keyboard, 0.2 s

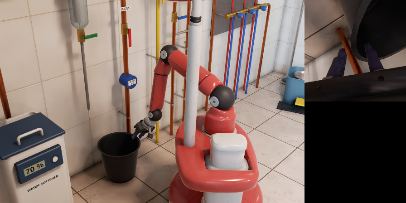R -95 1132 1688, -49 83 26, -79 -28 -55, 39. Camera 1359, 0 47 88, 100 0 0

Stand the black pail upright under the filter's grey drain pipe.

> a10 f20 w3 x6
